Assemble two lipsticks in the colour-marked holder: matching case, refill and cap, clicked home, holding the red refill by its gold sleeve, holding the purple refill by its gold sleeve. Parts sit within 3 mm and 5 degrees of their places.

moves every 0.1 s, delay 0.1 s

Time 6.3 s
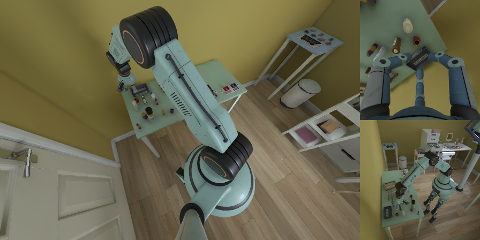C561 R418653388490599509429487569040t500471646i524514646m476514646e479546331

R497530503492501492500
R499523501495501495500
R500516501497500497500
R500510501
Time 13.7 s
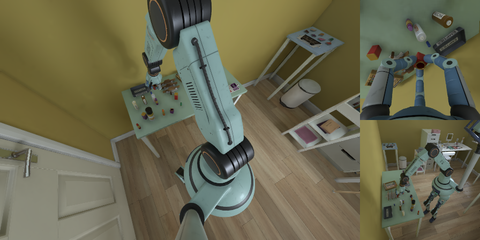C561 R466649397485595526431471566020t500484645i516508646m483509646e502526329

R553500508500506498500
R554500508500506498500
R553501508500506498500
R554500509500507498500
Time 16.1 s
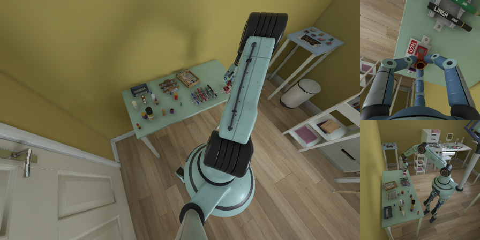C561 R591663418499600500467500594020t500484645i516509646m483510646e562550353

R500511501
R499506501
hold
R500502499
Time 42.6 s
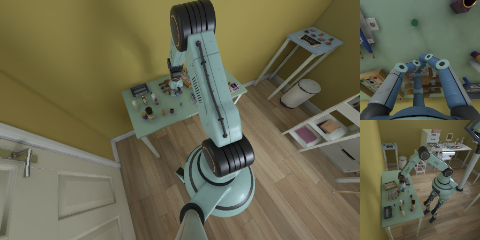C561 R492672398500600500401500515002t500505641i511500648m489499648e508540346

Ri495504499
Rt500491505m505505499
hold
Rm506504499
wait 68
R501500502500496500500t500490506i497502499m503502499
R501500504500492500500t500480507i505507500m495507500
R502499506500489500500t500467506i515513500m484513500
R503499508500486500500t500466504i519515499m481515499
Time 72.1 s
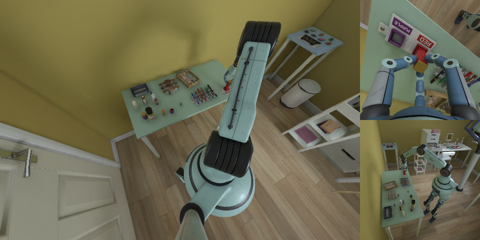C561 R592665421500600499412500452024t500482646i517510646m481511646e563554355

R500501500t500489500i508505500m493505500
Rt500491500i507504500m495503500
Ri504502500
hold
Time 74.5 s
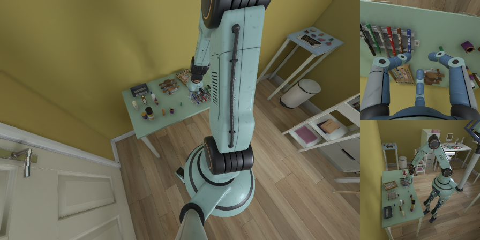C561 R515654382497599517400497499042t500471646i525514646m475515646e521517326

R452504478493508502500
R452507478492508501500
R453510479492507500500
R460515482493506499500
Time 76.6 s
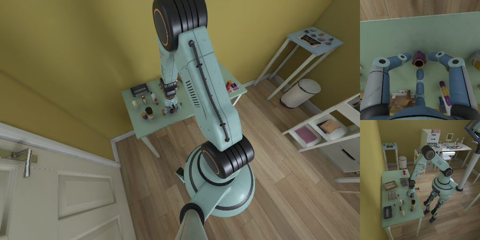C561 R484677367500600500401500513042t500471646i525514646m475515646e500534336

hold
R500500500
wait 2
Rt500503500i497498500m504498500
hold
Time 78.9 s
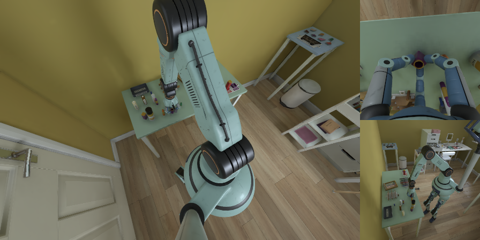C561 R485673367500600500401500513022t500479645i516509645m484509646e501531334

R508460503502499501500
R517456508503498501500
R526457511505496502500
R535463516508495502500
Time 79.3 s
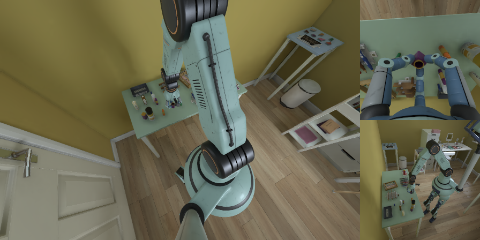C561 R491654370497600505400497509022t500479645i516509645m484509646e511518323

R541472519509494501500
R544480521509493499500
R547486523509492498500
R549492524508492497500
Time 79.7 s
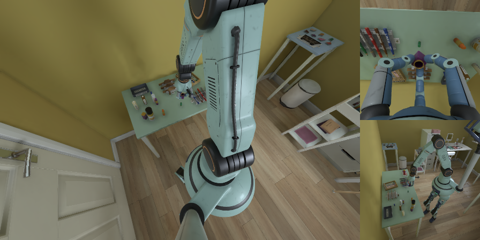C561 R508645378496598517400496500022t500479645i516509645m484509646e521512318

R549496524507492496500
R549499524506492494500i485491492
R550500524504491493500
R549500524502491494500
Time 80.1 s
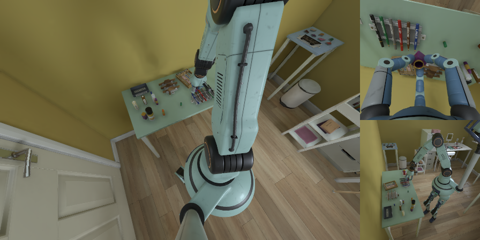C561 R532644391499597526401503486022t500479645i516509645m484509646e529513321

R550500525502491494500
R550501525502491493500
R550501524501491493500
R549500524500492493500
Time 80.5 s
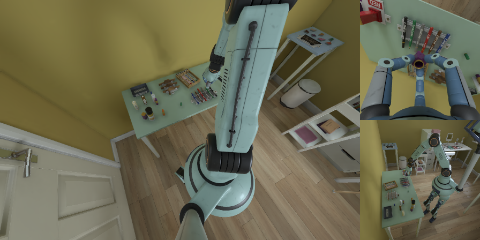C561 R551644400503596528404511474022t500479645i516509645m484509646e537517328

R549500524500492494500
R548500524499492495500
R549500524496492495500
R550500525494492496500
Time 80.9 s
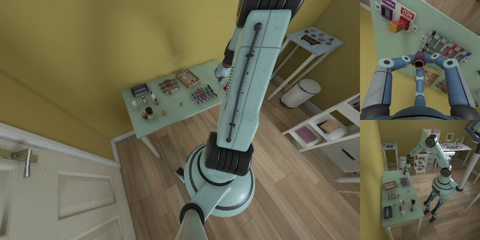C561 R575644413508596526410518460022t500479645i516509645m484509646e547524336

R550500526492492498500
R550503526490492500500
R549508525489492502500
R542520522490494503500
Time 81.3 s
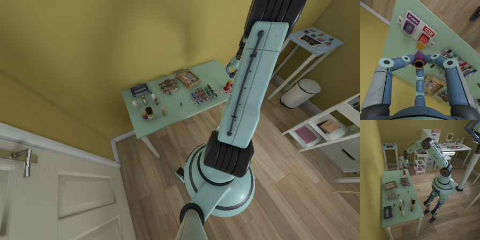C561 R596646423505599512416510447022t500479645i516509645m484509646e561540347

R535532519491496502500
R523538513494497501500
R512536508498498501500
R505529503
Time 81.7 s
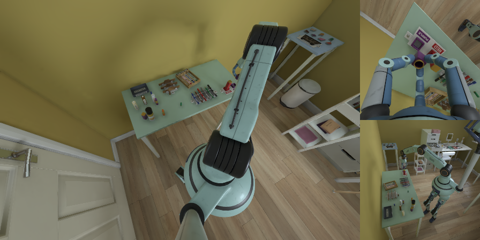C561 R606659428501600502418502442022t500479645i516509645m484509646e570563356

R502522501
R500515501
R500509501500500500500
R500504500
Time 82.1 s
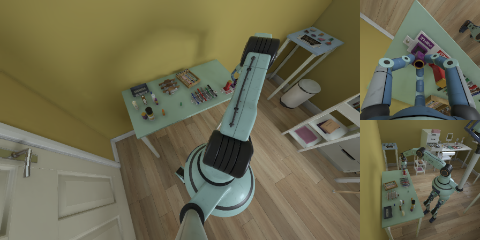C561 R607668429501600502419502442022t500479645i516509645m484509646e571567357

R500502500
hold
hold
hold
R499505500501502499500
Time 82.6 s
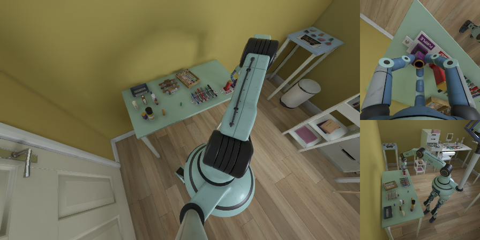C561 R607669429501600502419502442022t500479645i516509645m484509646e571568357

R499511500502503498500
R499512500
R500511501
R500512500500501500500
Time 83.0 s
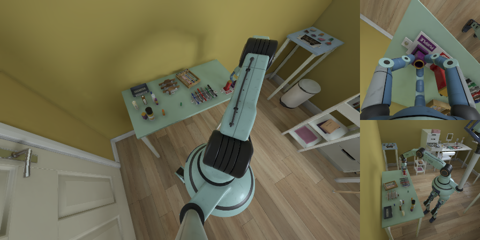C561 R607673429503600504417504444022t500479645i516509645m484509646e571569358

R500512500
R500508500
R500504500
hold
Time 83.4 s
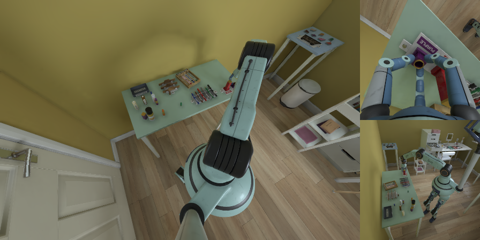C561 R607677429503600504417504445022t500479645i516509645m484509646e571571359

R500501500
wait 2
Rt500507497i492496497m509495496
Rt500501500i499500500m501500500
Rt500498500i502501500m498501500
Rt500496500i504502500m497502500
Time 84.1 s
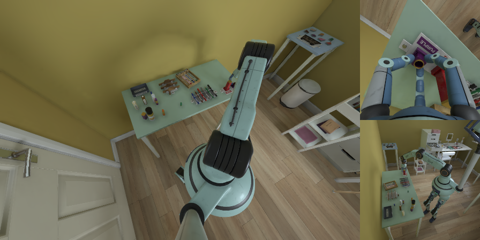C561 R607677429503600504417504445024t500478646i517509646m483510646e571571359

Rt500496500i504502500m496502500
Rm497502500
Rt500500499i503503501m497502501
Ri503503501m497502501
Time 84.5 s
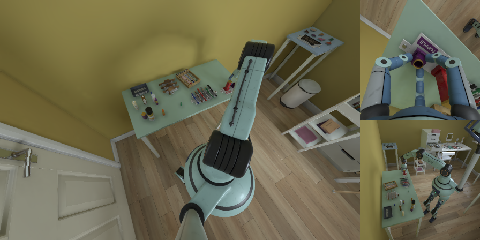C561 R607677429503600504417504445031t500475645i520510645m480511645e571572359

Rt500501500
Ri503503501
Ri503504501
Rm497502501
Ri500501500
R500495500i499499500
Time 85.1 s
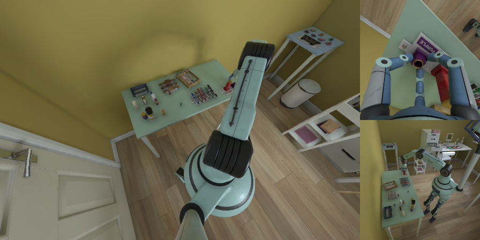C561 R607677429503600504417504445034t500475646i522513646m479512646e571572359

R500486500i499498500
R499474500t500499500i501500500m498501500
R499463500t500498500
R494456498501501499500t500500501i499500500m502499499
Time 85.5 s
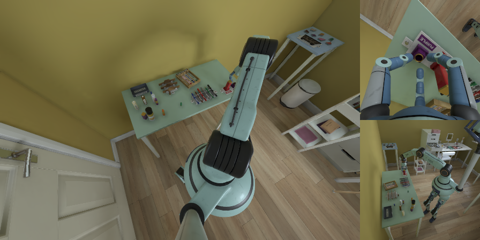C561 R607664429503600504417505445037t500474646i523513646m477513646e570564357

R487453495503503498500t500506498i492496497m509495497
R474462492507505498500t500501500i498500500m502499500
R459481488510508498500t500506498i492496497m508495497
R450494484511511498500t500500501i500500501m500500501
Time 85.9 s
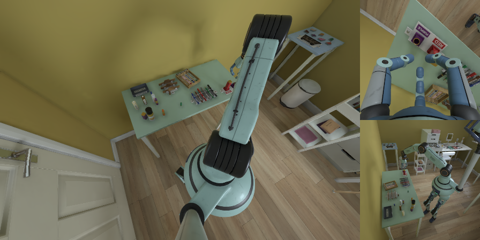C561 R593651425507598516412514455024t500479645i516510644m484509644e561544350

R446499483512512499500t500506498i493496497m507496497
R447500483511512502500t500497502i505502503m495503503
R447501483508513504500
R448501484506513505500i506503503
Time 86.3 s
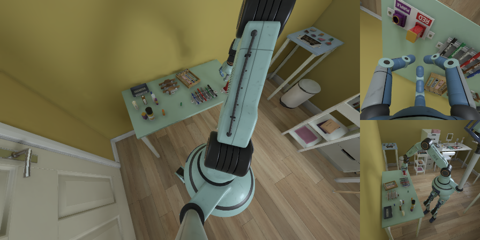C561 R573651419510596528405517472027t500477646i518510646m482511646e547530342

R448501485504513506500
R448500485502513507500
R447500485500514508500
R448500485499514509500
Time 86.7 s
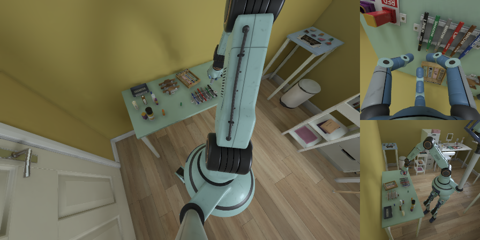C561 R551651412507595530401509493032t500476647i521512647m479512647e536525337

R448500485499514509500
R448501485499514509500
R447501485499514509500
R447500485499514509500
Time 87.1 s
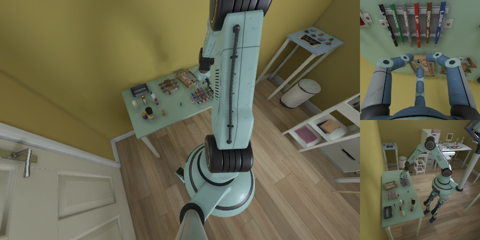C561 R525651404500596528402495517032t500476647i521512647m479512647e527522333

R448499486499514509500
R449500486498514508500
R449500486497513508500
R447500485496513508500
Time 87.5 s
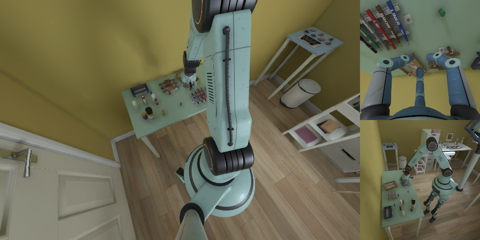C561 R505651398495596526407486535032t500476647i521512647m479512647e518521330

R447500485495514507500
R448500486493513505500
R449501486491512503500
R448503486490513502500
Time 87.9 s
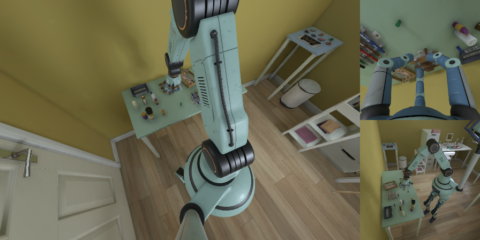C561 R482651392493598518417484554032t500476647i521512647m479512647e508523328

R447505486489513500500
R452507488490511498500
R459509490491509497500
R469512492493506498500
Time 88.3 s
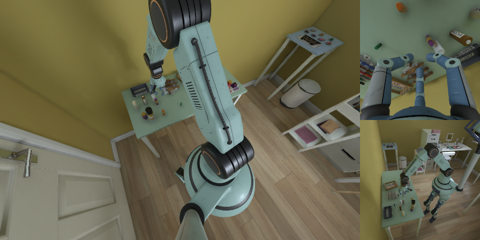C561 R462654385498600504427496569032t500476647i521512647m479512647e497530331

R480514495496504499500
R491513498498502499500
R497510499
R499506500
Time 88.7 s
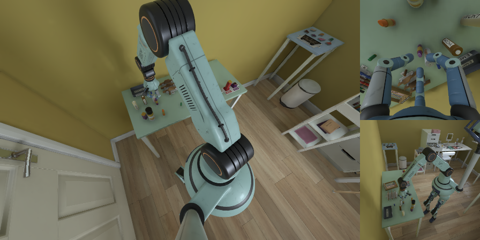C561 R456660384500600500430500571032t500476647i521512647m479512647e493536333

R500503500
hold
hold
R501510501500501500500
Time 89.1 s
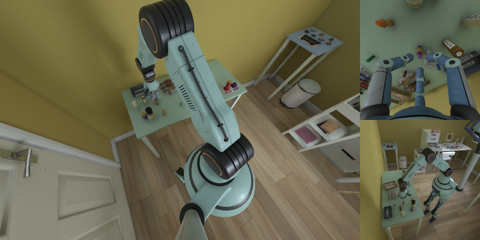C561 R456660384500600500430500571032t500476647i521512647m479512647e492536333

R501520501500502500500
R501525501
R500524500
R500519499
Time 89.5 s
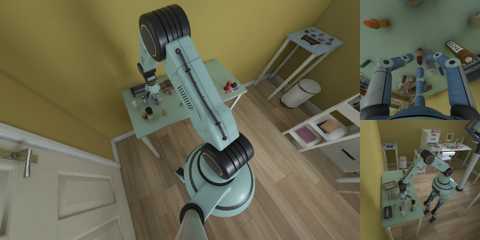C561 R456671384500600500431500573032t500476647i521512647m479512647e490542337

R500512500
R500506500
R500502500
hold
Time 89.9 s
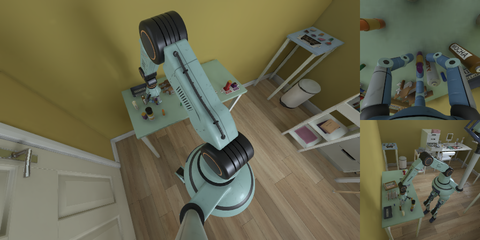C561 R456674384500600500431500573032t500476647i521512647m479512647e489544338

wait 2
Rt500506500i495498500m505497500
hold
Rt500506500i495497500m505497500
Rt500506500i495497500m505497500
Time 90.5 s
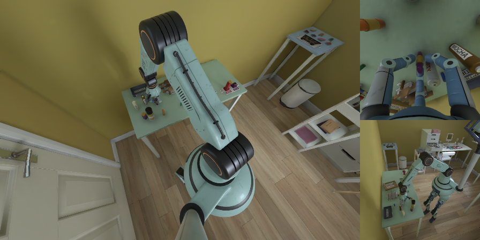C561 R456673384500600500431500573020t500483647i516509647m484509647e489544338

Rt500506500i495497500m505497500
Rt500506500i495497500m505497500
hold
Rt500509495i488493493m512493493
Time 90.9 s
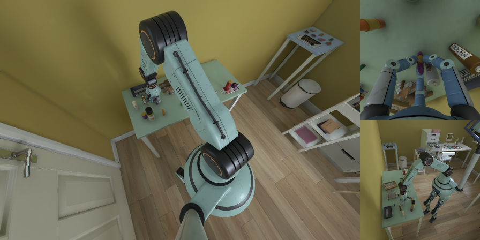C561 R456673384500600500431500573013t500487648i513508648m487507648e489544338

Rt500517489i478487484m522487484
Rt500523485i471483477m529483476
Rt500522486i472484478m528484478
hold
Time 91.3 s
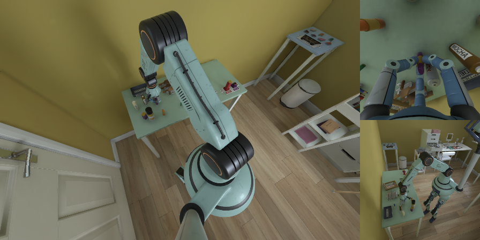C561 R456673384500600500431500573009t500488646i512506646m489506646e489544338

hold
R500490500
R501478500
R503466501
R507458501501501501500
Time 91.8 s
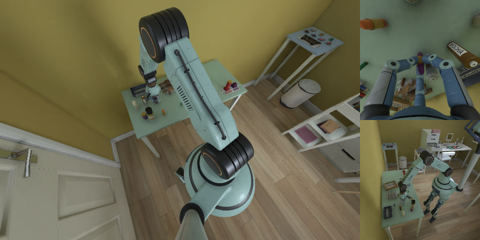C561 R457665384500600500431500573009t500489646i512506646m489506646e492538335

R515453503503501502500
R524454506505502503500
R536464509507503504500
R546476512509503504500
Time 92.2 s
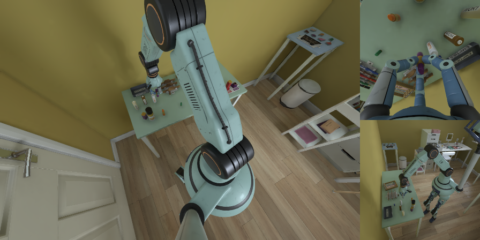C561 R467646387495600508434491574009t500489646i512506646m489506646e503524327

R551488514510504504500
R553497514509505503500
R554501514508505501500
R554500515507505500500
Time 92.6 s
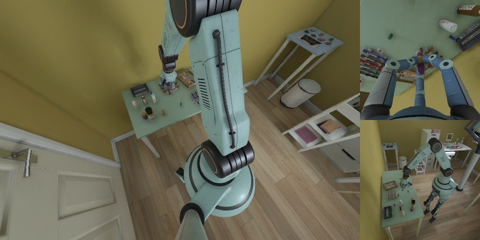C561 R490643394491597522439477576009t500489646i512506646m489506646e514518324

R554500515505505499500
R554500515503505498500t500521487i472485478
R553501515501506498500
R553500516501506498500
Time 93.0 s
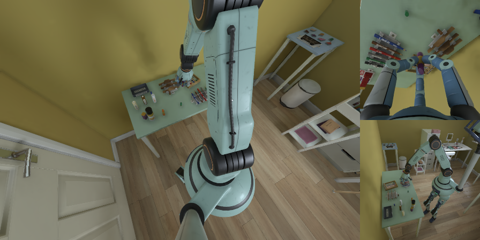C561 R513643401494596527445474580009t500489646i512506646m489506646e523517326

R553500516501506497500
R554500515501506497500
R553500515501506498500
R554500515501506498500
